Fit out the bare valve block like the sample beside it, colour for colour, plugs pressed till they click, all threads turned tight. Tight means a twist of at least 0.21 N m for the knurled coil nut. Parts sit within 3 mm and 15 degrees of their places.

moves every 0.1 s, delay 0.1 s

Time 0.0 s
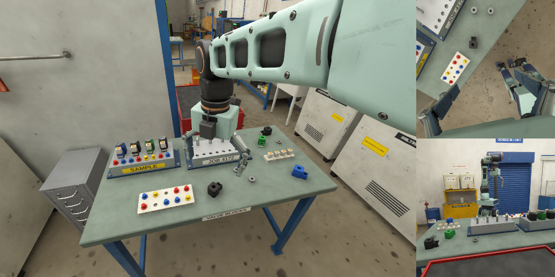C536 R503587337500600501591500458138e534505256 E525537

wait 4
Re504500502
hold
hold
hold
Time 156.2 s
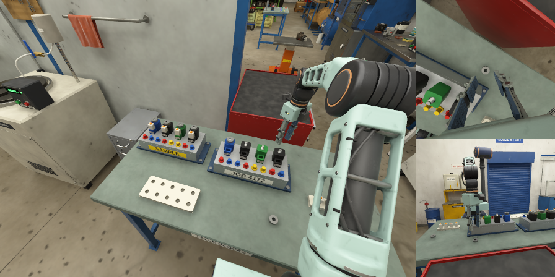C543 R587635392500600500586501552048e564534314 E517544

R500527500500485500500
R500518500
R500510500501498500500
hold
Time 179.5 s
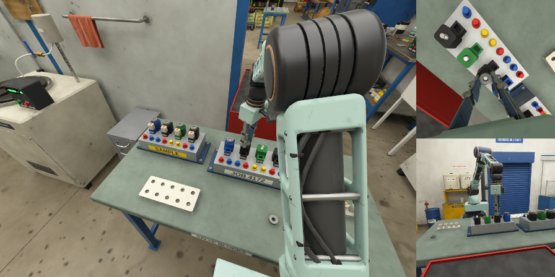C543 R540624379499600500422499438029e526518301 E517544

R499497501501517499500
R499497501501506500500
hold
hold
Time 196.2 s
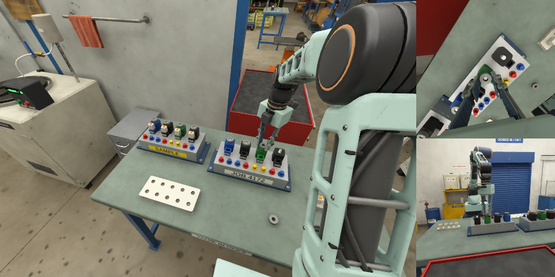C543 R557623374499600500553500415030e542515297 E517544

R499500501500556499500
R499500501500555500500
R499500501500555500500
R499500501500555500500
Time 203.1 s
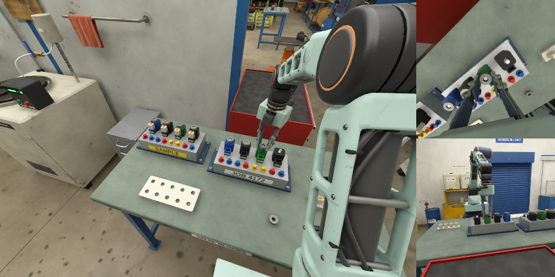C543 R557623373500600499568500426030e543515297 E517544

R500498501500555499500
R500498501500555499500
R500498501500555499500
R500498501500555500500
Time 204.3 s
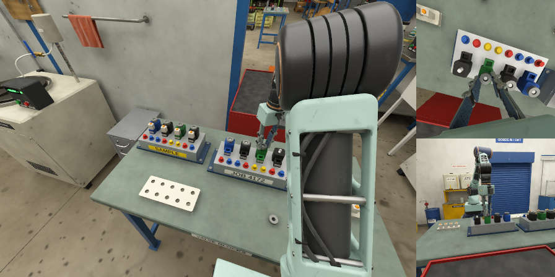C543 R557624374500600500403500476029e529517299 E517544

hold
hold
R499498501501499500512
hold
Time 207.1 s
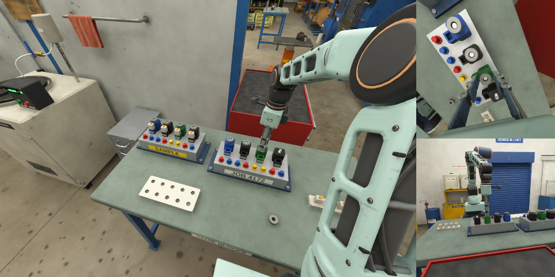C543 R557623374501600500541499591041e553515295 E517544

R500501500499446501500
R501500500500446501500
R501500500501445500500
R500500500501445500500
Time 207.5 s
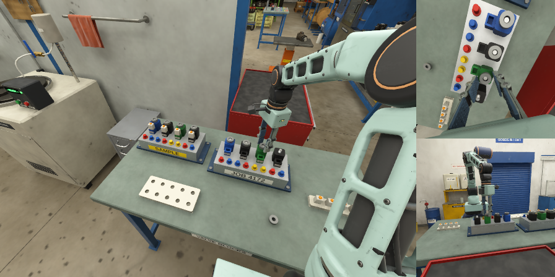C543 R557623374500600500461500592041e558516295 E517544

R499500500500454501500
R500500500500468501500
R500500500500483500484
R500500499500493500500
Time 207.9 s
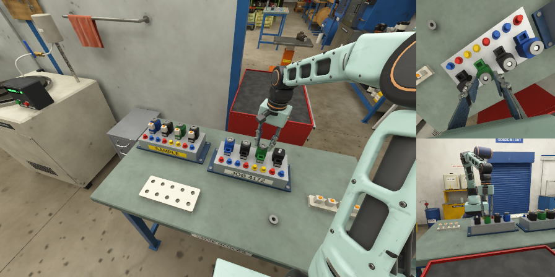C543 R557623374500600500416500555041e563517294 E517544

hold
hold
R500500500
hold
R500500500500512500500
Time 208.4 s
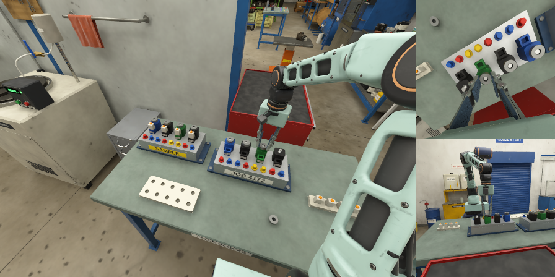C543 R557623374500600500414500552029e563517294 E517544

R500500500500534500500
R500500500500550499500
R500500500500554499500
R500500500499555499500
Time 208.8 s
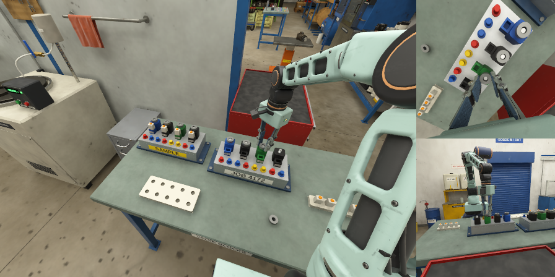C543 R557623374500600501454500589029e560516294 E517544

R500500500499554499500
R500500500500555499500
R500500500500555499500
R500500500500554500500
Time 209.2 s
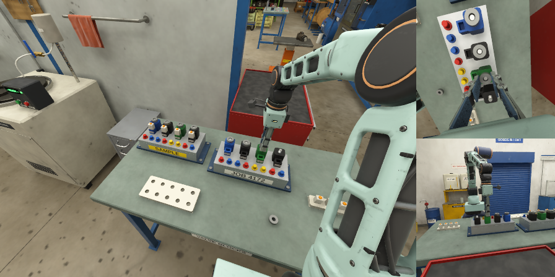C543 R557623374500600500533500594029e555516295 E517544

R500499500500554500500
R500499500500555499500
R500499500500556499500
R500499500500555499500
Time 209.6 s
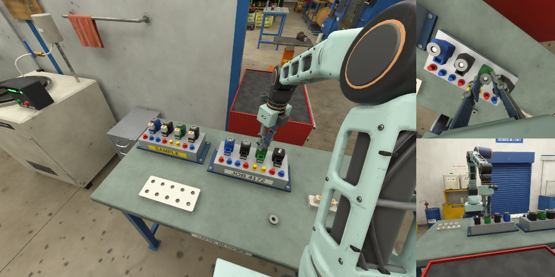C543 R557623374500600500592500540029e550515296 E517544

R500499500500555500500
R500499500500555499500
R500499500500554499500
R500499500500555499500
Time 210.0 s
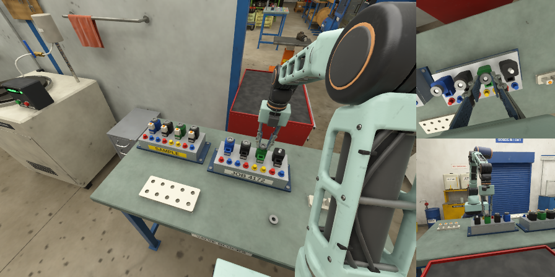C543 R557623374500600500595500469029e545515296 E517544

R500499501500555499500
R500498501500554499500
R499498501500554499500
R499498501500555499500
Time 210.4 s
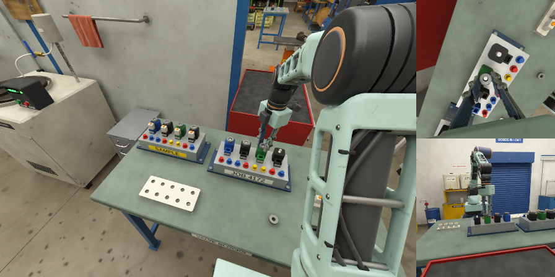C543 R557624374500600500533500406029e541515297 E517544

R499498501500555499500
R499498501501555499500
R499498501501554500500
R499498501501554500500
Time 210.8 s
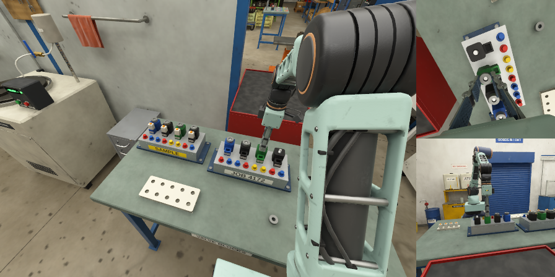C543 R557624373500600500452500412029e536516298 E517544

R499498501500554499500
R499497501500547499500e485502502
R499497501501532500500
R499497501501518500500
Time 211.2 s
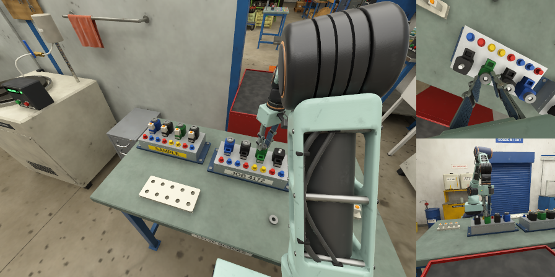C543 R557624373500600500406500466029e530517299 E517544

hold
hold
hold
R500500500500500500500
hold
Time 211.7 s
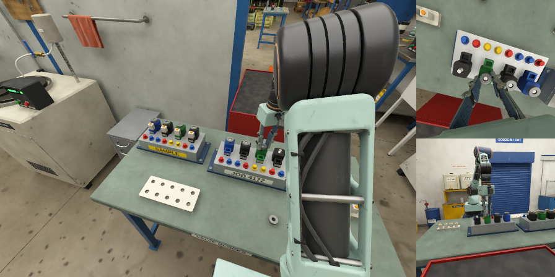C543 R557624373500600500403500476029e529517299 E517544

hold
hold
R499499500500499500512
R499498501
hold
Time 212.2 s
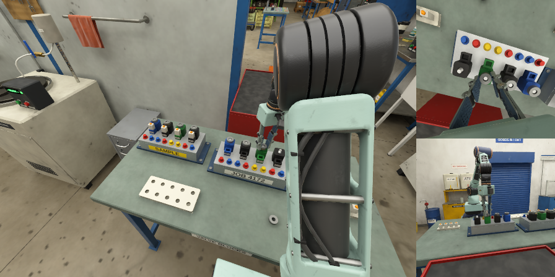C543 R557624373500600500403500476029e529517299 E517544

hold
R500500500500492500500
R500500500500470500500
R501500499500452500500
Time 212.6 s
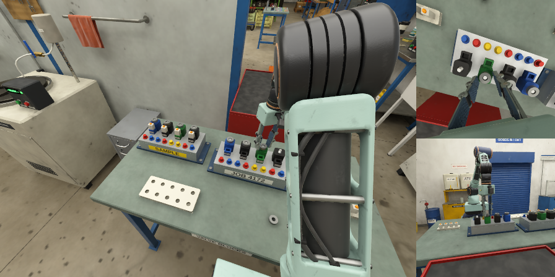C543 R557623374500600500404500471041e530517299 E517544

R501500500500446500500
R500500500500444501500
R500500500500445501500
R500500500500445500500
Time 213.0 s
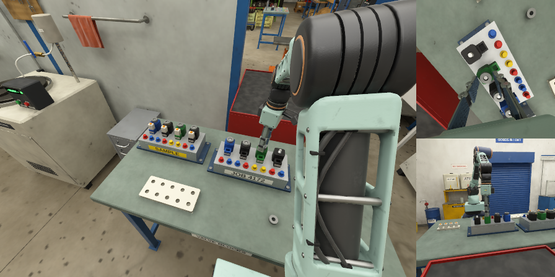C543 R557623374500600500451500413041e535516298 E517544

R500500500500445500500
R500500500500445501500
R500500500499444501500
R500500499500445500500
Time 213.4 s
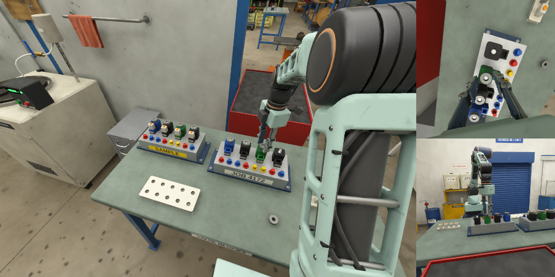C543 R557623374500600500533500405041e540515297 E517544

R500500500500444500500
R501500500500445500500
R500501500500445501500
R500500500500450501500
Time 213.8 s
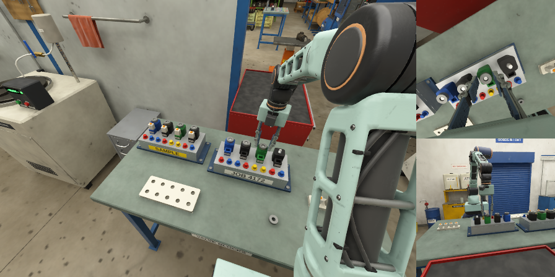C543 R557623374500600500592500461041e545515297 E517544

R500499500500460500500
R500500500500472500484
R500501500500487500500
R500501500500496500500
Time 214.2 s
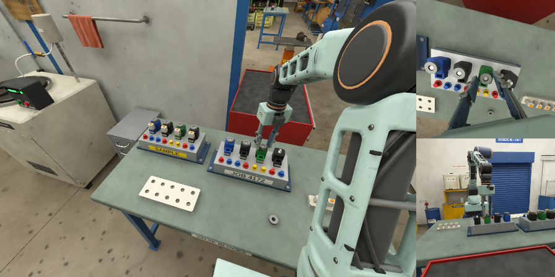C543 R557623374500600500598500521039e548515296 E517544

R500500500
R500500500500509500500
R500500500500530500500
R500500500500548500500
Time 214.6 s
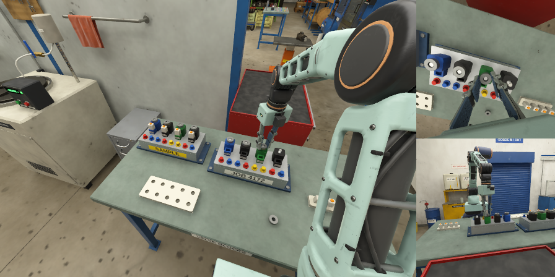C543 R557623374500600500598500520029e548515296 E517544

R500500500500555500500
R500500500500556499500
R499499500500556499500
R499499500500550500500
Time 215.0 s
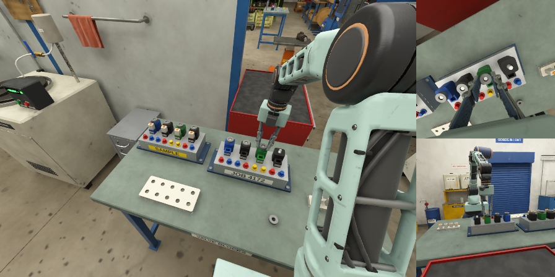C543 R557624374500600500584500446029e544515297 E517544

R499499500500535500500
R499499500500523500500
R499499500500519500500
R499499500500519500500
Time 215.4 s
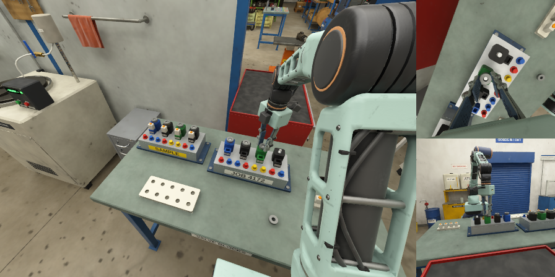C543 R557624374500600500541500409029e540515297 E517544

R499499500500518500500
R499499501500523500500
R499499501500538500500
R499499501500551500500
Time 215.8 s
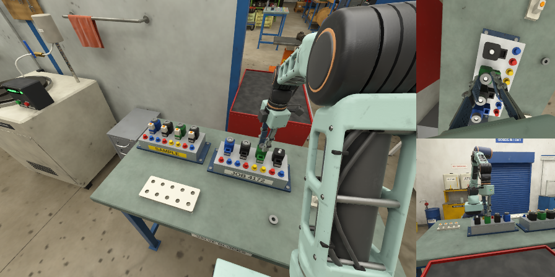C543 R557624374500600500512500401029e539515297 E517544

R499499501500554500500
R499498501500555500500
R501500500500486500500
R501501499
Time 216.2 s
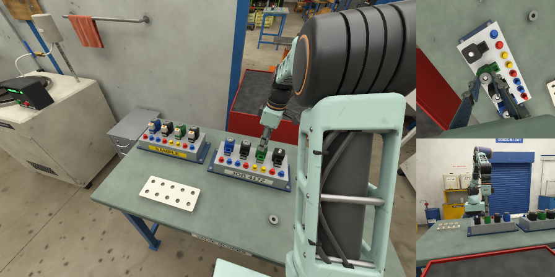C543 R557624374499600500447499415031e534516298 E517544

hold
hold
hold
R501501500500503500490
